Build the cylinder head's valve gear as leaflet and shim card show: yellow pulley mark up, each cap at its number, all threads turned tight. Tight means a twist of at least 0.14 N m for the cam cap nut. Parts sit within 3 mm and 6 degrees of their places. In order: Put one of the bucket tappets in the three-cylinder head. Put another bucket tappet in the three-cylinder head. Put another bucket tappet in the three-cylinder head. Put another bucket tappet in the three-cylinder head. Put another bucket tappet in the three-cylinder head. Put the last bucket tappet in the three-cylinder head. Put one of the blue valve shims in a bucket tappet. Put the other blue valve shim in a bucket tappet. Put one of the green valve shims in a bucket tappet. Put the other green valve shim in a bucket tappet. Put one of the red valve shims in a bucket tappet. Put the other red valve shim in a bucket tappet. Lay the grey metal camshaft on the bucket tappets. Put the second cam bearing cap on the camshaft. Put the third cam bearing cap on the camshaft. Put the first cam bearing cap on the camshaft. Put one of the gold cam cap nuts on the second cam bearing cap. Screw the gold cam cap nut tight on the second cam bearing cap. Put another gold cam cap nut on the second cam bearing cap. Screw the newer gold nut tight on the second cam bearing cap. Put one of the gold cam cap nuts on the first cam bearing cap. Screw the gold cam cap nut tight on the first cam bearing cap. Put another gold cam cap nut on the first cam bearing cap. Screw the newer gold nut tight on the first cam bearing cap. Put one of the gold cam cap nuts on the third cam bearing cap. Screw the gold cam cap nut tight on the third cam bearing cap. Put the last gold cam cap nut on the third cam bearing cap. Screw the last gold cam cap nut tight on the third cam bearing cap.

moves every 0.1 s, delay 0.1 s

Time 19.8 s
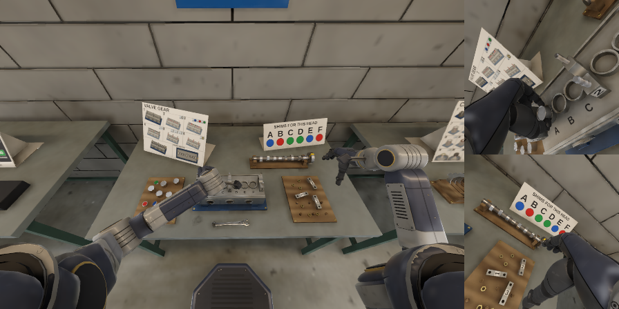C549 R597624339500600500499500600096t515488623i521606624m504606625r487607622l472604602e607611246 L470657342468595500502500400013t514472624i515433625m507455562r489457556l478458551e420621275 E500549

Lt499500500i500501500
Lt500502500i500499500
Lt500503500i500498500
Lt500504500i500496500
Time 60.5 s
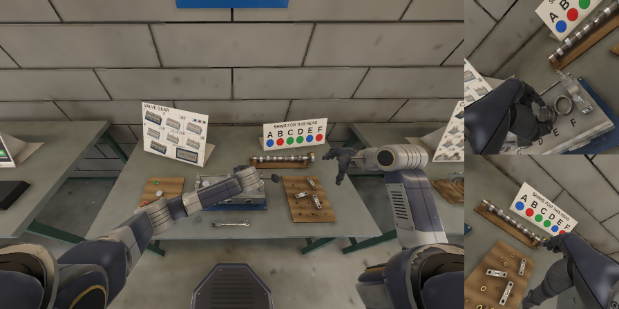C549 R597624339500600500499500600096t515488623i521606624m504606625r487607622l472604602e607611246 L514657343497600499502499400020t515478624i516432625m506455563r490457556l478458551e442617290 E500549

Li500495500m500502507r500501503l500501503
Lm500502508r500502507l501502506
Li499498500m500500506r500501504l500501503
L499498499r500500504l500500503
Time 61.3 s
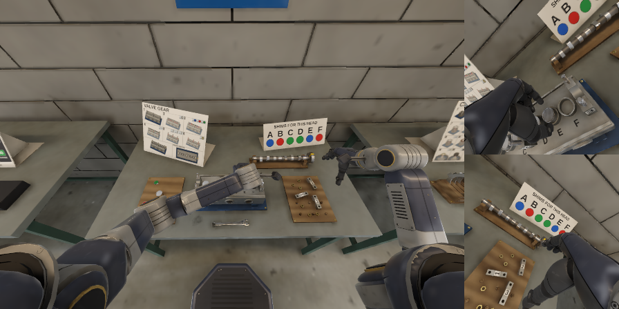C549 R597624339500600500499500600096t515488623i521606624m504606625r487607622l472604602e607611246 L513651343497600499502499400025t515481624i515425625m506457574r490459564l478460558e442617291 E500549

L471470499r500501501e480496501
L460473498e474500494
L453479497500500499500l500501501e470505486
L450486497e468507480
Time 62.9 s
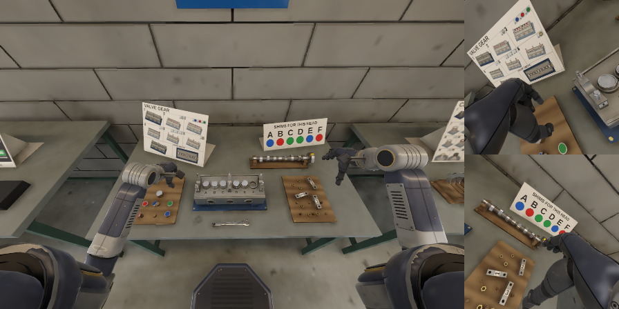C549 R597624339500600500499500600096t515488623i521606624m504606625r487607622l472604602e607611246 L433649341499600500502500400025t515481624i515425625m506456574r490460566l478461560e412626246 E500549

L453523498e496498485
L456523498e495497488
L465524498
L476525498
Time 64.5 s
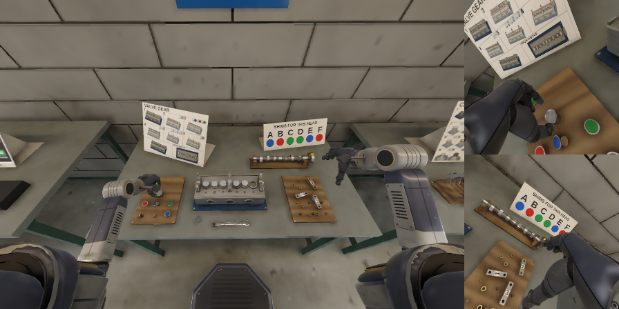C549 R597624339500600500499500600096t515488623i521606624m504606625r487607622l472604602e607611246 L409669340500600500502500400025t515481624i515425625m506456574r490460566l478461560e413626237 E500549

hold
L499501499
L499507499501500501500
L499514499
L499516499
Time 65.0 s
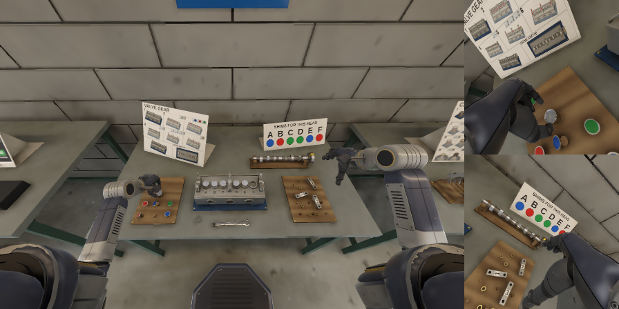C549 R597624339500600500499500600096t515488623i521606624m504606625r487607622l472604602e607611246 L409671340500600500502500400025t515481624i515425625m506456574r490460566l478461560e413627237 E500549

L499515499
L499509499
hold
hold
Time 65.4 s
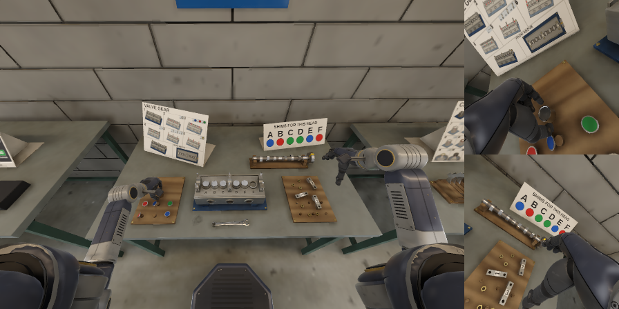C549 R597624339500600500499500600096t515488623i521606624m504606625r487607622l472604602e607611246 L408677340499600500502500400025t515481624i515425625m506456574r490460566l478461560e415628236 E500549

hold
Lt500495500i500504500
hold
Lt500495500i500504500
Lt500496500i500504500
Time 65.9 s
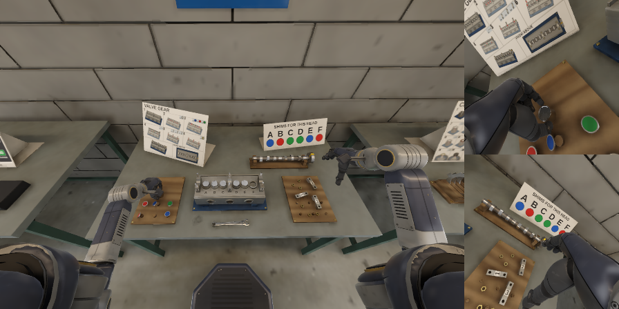C549 R597624339500600500499500600096t515488623i521606624m504606625r487607622l472604602e607611246 L408677340499600500502500400020t515477624i515428625m507456574r490460566l478461560e415628236 E500549

Lt500496500i500504500
Lt500496500i500504500
Lt500501500i500505500
Lt500497499i500503499l501500499
Lt500492498i501507498m500500498r500499498l501499498
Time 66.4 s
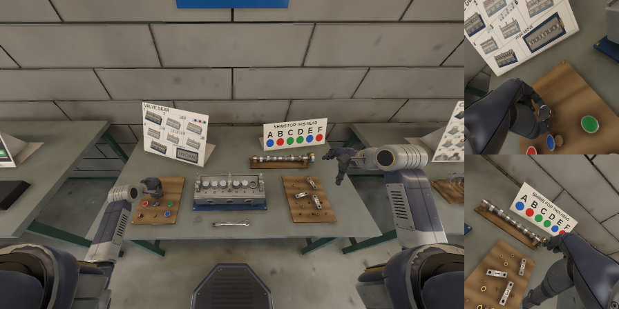C549 R597624340500600500499500600096t515488623i521606624m504606625r487607622l472604602e607611246 L408677340499600500502500400015t515474625i515432626m507456574r490460566l478461560e415628236 E500549

Lt501486497i502509498m500500497r500500497l501500497
L500495499t501488497m500500497r500500497l501500497
L500487499t501488497i501510497m500500497r500500497l501500497e494497501
L504479499t501490498i501512497m500500497r500500497e493497501
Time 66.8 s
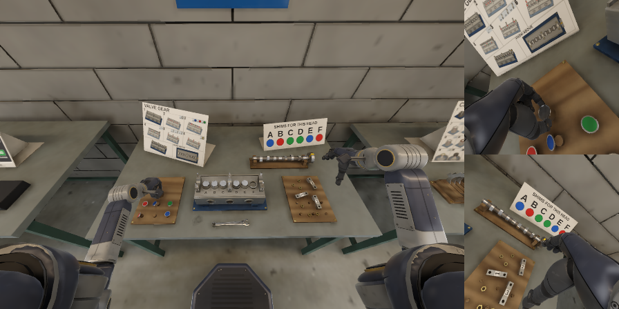C549 R597624339500600500499500600096t515488623i521606624m504606625r487607622l472604602e607611246 L408676340499600500502500400013t515472624i516432625m507456571r490460563l479461557e415628236 E500549

L510473499m500500497r500500497l500500498e495498502
L521469500e499500505
L533469500t501489497i501510497m500500497r500499497l500500498e503501508
L541470500e504502511
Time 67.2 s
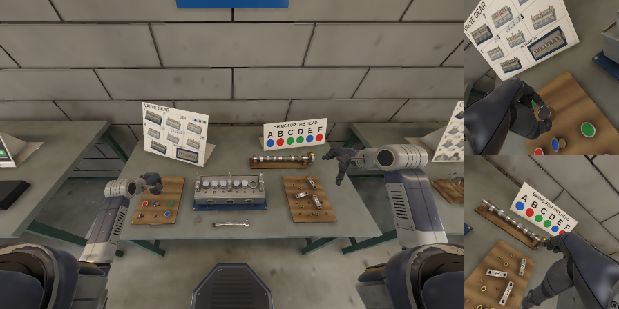C549 R597624339500600500499500600096t515488623i521606624m504606625r487607622l472604602e608611246 L413665340499600501502501400014t515473624i515433625m507456568r490460560l479461554e414627237 E500549

L544469500m500500497r500499498l500499498e501501515
L543469500e498499520
L542469500m500499498r500499499l500499499e496497525
L543469500e494495530
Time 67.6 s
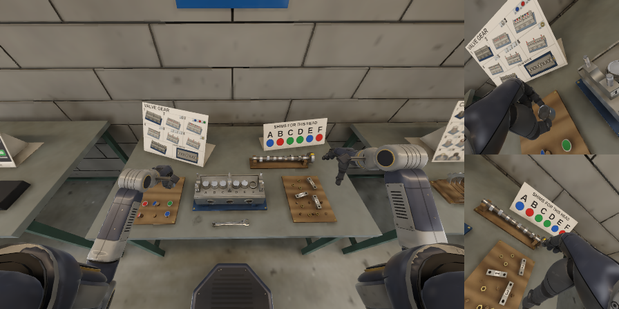C549 R597624339500600500499500600096t515488623i521606624m504606625r487607622l472604602e607611246 L432652341499600501502501400013t515472624i515433625m507456564r490459557l479460552e414627243 E500549

L543469500e494492535
L540472500m500499499r499499499l500499499e496490538
L536476500e498490536
L531482500e501491531
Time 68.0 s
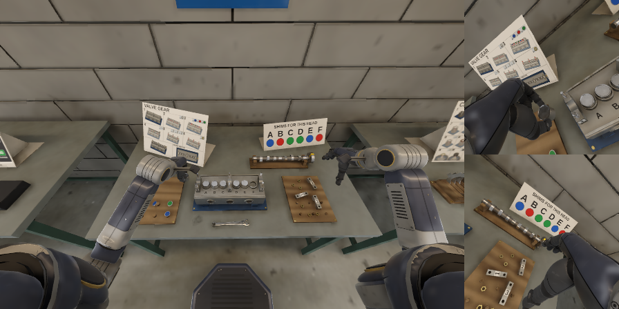C549 R597624339500600500499500600096t515488623i521606624m504606625r487607622l472604602e607611246 L450639341499600500502500400014t515472624i515433625m507455563r490458557l478459551e412624257 E500549

L526490500
L530496500
L540499500
L548500500e519492533
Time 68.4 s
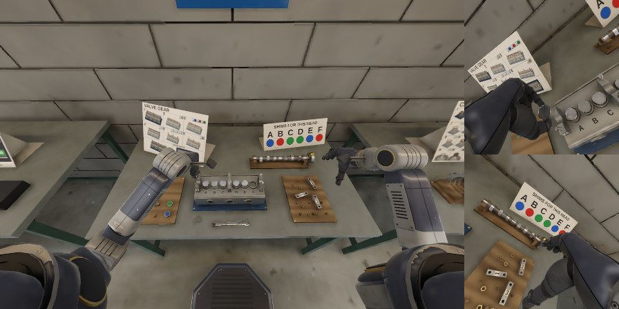C549 R597624339500600500499500600096t515488623i521606624m504606625r487607622l472604602e607611246 L464634342499600500502500400014t515472624i515433625m507454563r490458556l478458551e414622269 E500549

L552500500500500499500e522490534
L552501500e527490532
L552504500e531491529
L551507500e533491526
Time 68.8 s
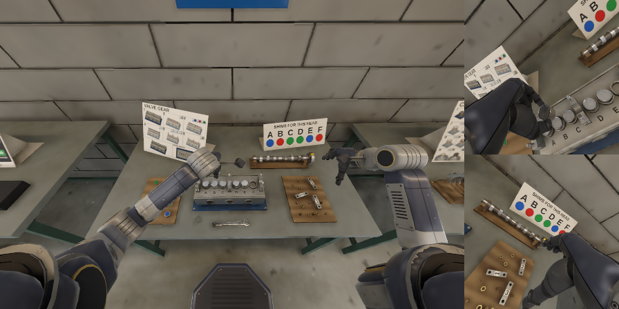C549 R597624339500600500499500600096t515488623i521606624m504606625r487607622l472604602e607611246 L486634342500600500502500400014t515472624i515433625m507454563r490458556l478458551e424618283 E500549

L551509500e535491522
L550512500e536491517
L548515500e535491513
L540518500
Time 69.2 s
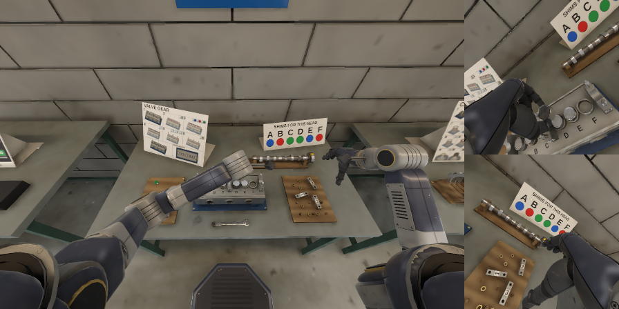C549 R597624339500600500499500600096t515488623i521606624m504606625r487607622l472604602e607611246 L509639343500600500502500400014t515472624i515433625m507454563r490458556l478458551e439614293 E500549

L529521500
L517522499
L506521499
L500515499
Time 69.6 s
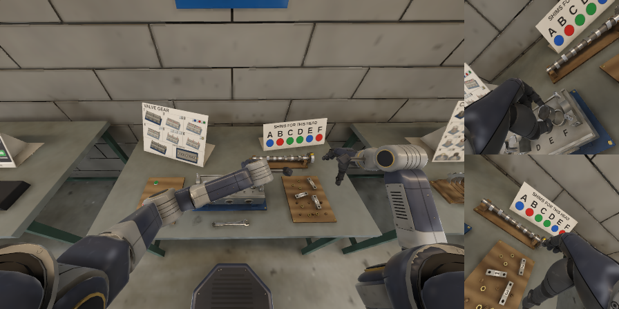C549 R596624339500600500499500600096t515488623i521606624m504606625r487607622l472604602e606611246 L523648343500600500502500400014t515472624i515433625m507454563r490458556l478458551e449613295 E500549

L498506499
hold
hold
hold
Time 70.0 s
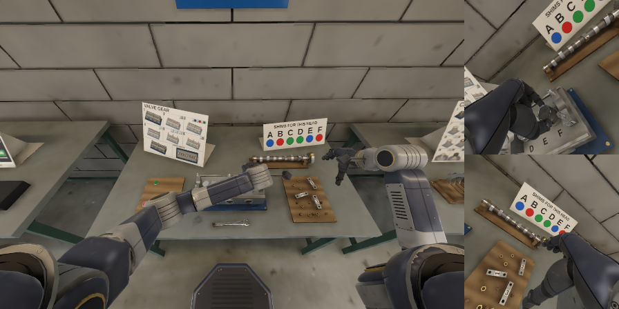C549 R597624339500600500499500600096t515488623i521606624m504606625r487607622l472604602e607611246 L523652343500600500502500400014t515472624i515433625m507454563r490458556l478458551e449614293 E500549

hold
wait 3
L499503497500500501500
L499508496
L499511497
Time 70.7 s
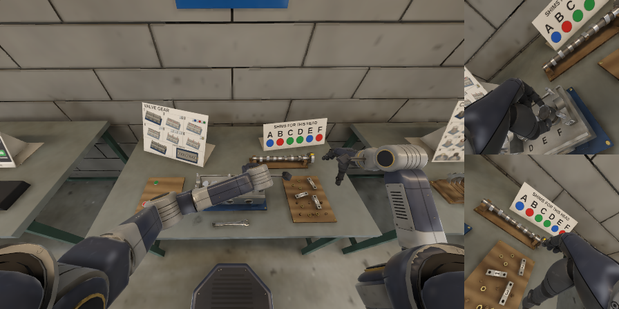C549 R597624339500600500499500600096t515488623i521606624m504606625r487607622l472604602e607611246 L523653343499600500502500400014t515472624i515433625m507454563r490458556l478458551e449614293 E500549

L498510499
L499506499
hold
hold
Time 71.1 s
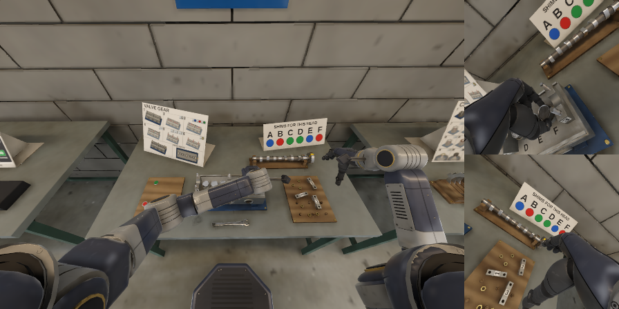C549 R597624339500600500499500600096t515488623i521606624m504606625r487607622l472604602e607611246 L523657343499600500502500400014t515472624i515432625m507454563r490458556l478458551e449616292 E500549

hold
Lt501495499i501506499
Lt500501500i500501500
Lt500501500i500498500
Lt500502500i500497500
